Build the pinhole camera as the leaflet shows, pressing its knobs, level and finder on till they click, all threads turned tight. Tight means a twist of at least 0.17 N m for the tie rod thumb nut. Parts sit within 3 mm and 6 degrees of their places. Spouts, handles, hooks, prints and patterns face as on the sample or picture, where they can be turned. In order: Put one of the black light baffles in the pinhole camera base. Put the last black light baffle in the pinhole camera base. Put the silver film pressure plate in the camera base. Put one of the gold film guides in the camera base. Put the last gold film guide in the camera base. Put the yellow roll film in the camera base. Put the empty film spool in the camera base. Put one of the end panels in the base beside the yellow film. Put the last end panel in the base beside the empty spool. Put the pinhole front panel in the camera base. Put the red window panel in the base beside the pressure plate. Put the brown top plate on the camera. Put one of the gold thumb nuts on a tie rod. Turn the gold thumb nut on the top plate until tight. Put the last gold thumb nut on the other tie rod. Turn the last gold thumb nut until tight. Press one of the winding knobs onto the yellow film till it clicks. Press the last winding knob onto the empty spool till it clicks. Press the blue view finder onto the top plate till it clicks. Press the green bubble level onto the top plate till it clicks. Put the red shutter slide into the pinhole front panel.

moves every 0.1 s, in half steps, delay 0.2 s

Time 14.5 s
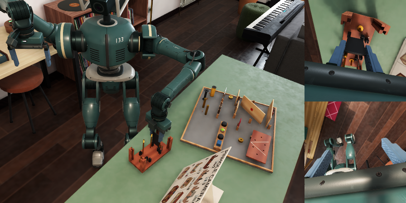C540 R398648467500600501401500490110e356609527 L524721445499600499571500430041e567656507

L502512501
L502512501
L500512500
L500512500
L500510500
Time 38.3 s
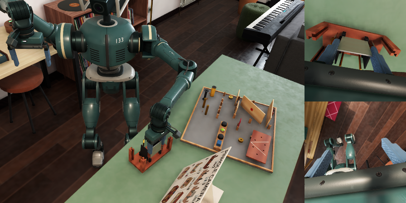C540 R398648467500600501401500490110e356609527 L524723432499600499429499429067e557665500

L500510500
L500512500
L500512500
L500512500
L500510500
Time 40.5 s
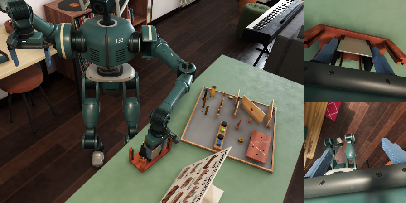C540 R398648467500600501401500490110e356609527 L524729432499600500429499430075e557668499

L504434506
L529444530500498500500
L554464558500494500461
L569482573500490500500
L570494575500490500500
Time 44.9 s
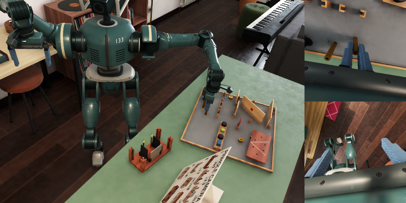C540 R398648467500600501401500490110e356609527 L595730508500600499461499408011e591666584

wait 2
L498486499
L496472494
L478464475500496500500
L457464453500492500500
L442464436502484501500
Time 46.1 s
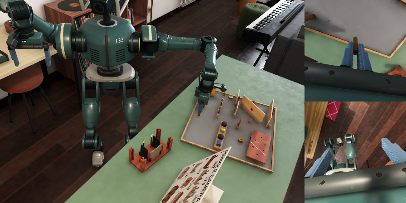C540 R398648467500600501401500490110e356609527 L579717491500600499478499403010e593666566

L431468423500470500500
L429468422499470502500
L428468424499470502500
L428468424500470500500
L428468424498470499500
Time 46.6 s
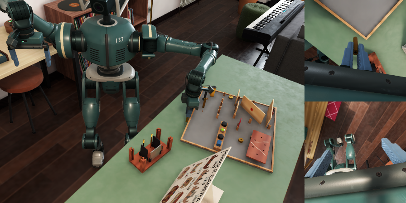C540 R398648467500600501401500490110e356608527 L560708470499600499506500400010e589662540

L428472424498470499500e447478419
L428486424500470500500e441480423
L431506427500474500500
L449540446498482499500
L470566468498488499500
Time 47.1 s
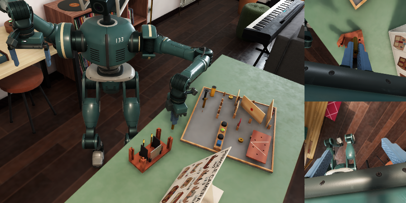C540 R398648467500600501401500490110e356608527 L540701450499600500534500406010e575657516

L488570486
L498562495
L502544501
L502528501
L500512500
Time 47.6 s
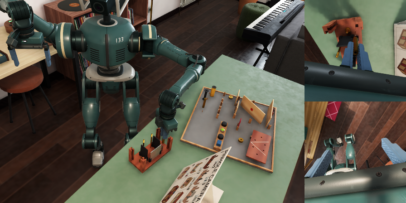C540 R398648467500600501401500490110e356608527 L532716441499600499543500410010e568662508

L500504500
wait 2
L500500500
L500504500
L500508500
L500510500
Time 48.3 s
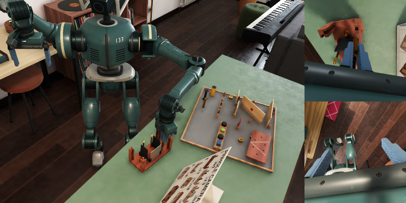C540 R398648467500600501401500490110e356608527 L532719441499600499543499410010e568664508

L500510500
L500510500
L500512500
L500512500
L500512500
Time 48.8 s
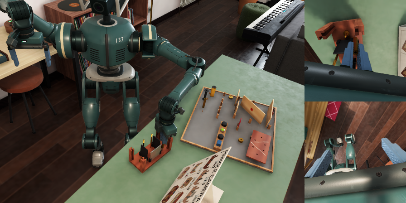C540 R398648467500600501401500490110e356608527 L532722441499600499543500410010e568665508

L500510500
L500510500
L500512500
L500512500
L500510500
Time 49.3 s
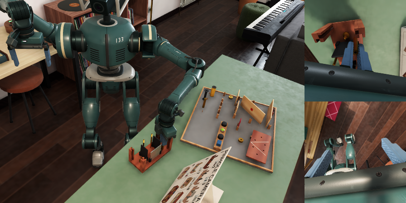C540 R398648467500600501401500490110e356608527 L532725441499600499543500410010e568666508

L500510500
L499512502
L499510502
L500504500
hold
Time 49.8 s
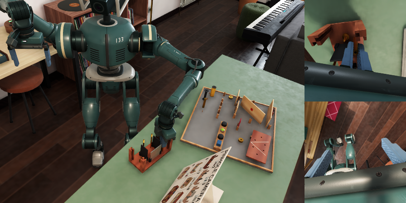C540 R398648467500600501401500490110e356608527 L532729441499600499543500410010e568668508

hold
L500502500501500498510
L500502500501500498508
L500500500500500500500
L500500500
hold
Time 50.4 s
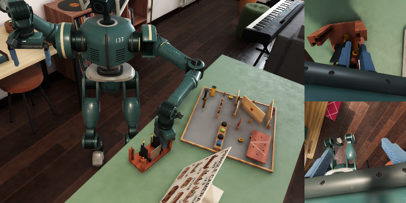C540 R398648467500600501401500490110e356608527 L532729441500600500543500410019e568668508

hold
L501486498
L500468500
L506446507
L514432519
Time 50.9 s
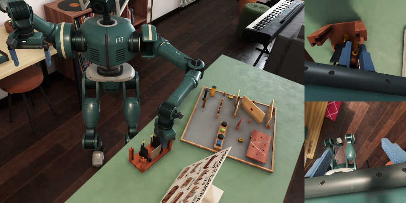C540 R398648467500600501401500490110e356608527 L532728441500600500543500410018e568668508

L533438544500496500500
L553458570500494500518
L563478583500494500500
L566490586502494501500
L567498587502494501500e555498597
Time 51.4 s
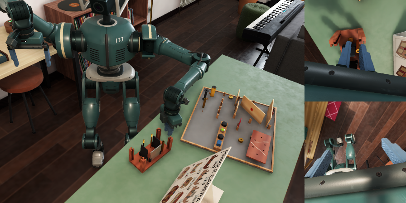C540 R398648467500600501401500490110e356608527 L539714451500600499545499411023e576662517

L567504589500492500500
L567506589500492500500
L567506587502492501500
L566506586502494501500
L566506586502494501500
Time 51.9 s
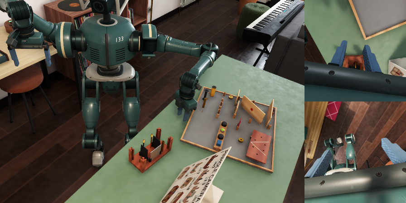C540 R398648467500600501401500490110e356608527 L557713474500600498551499414036e590663543

L567506589502492501500
L567506589500492500500e499514606
L566506586500494500500e488516601
L566508586500494500500e481516596
L562510580502494501500e479512585
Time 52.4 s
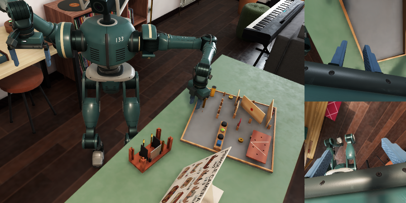C540 R398648467500600501401500490110e356608527 L575715498499600498556499417036e593665572

L556512574503494499500e478512573
L546514561501496498500e479506561
L536516548500498500500e481506544
L524516530e488502528
L512516514
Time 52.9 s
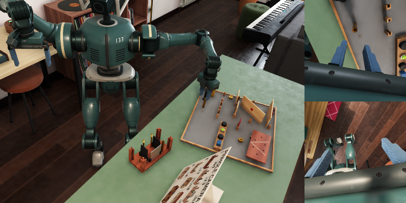C540 R398648467500600501401500490110e356608527 L591718519500600499560499420036e587669594

L502512505
L499504502
hold
hold
L500512500500500500488
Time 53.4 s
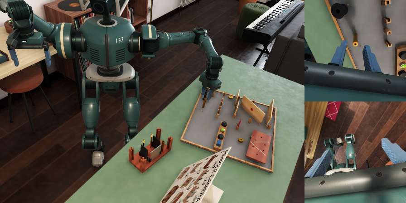C540 R398648467500600501401500490110e356608527 L594721523500600499561499420036e585669598

L500524500
L500532500
L500536500
L501528498
L500518500
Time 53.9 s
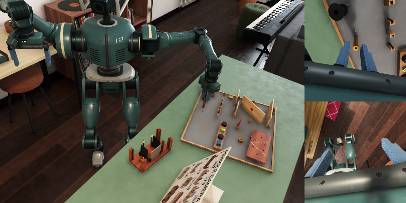C540 R398648467500600501401500490110e356608527 L594726523499600499561499420024e585669598

L500508500
hold
hold
L498500499500500500476
hold
L500500500
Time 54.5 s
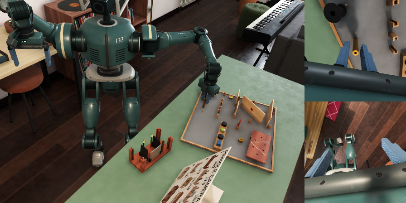C540 R398648467500600501401500490110e356608527 L594730523499600499561499420024e585668598

hold
hold
hold
L500486500
L500470500
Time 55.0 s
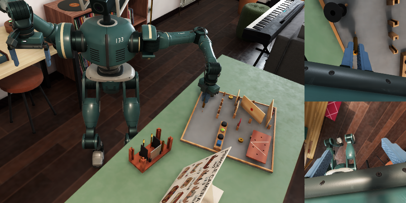C540 R398648467500600501401500490110e356608527 L594730523499600499561499420010e585668598

L496448494e502506496
L488434486e505510487
L471438462500498500500
L453450437500494500500
L439466422502490501500
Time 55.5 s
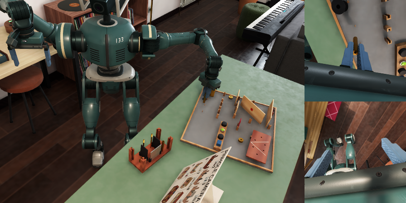C540 R398648467500600501401500490110e356608527 L592718521500600498561499421010e586669597

L435478418500490500500
L435484418500488500500
L435484416500488500500
L435486416500488500500
L435486418498488499500
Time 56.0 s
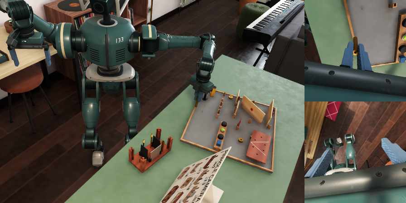C540 R398648467500600501401500490110e356608527 L576710500500600499568500427010e592666575

L435484418498488499500
L435484418499486502500e483484402
L435486418499486502500e476482403
L435486418498488499500e468480406
L435486418498488499500
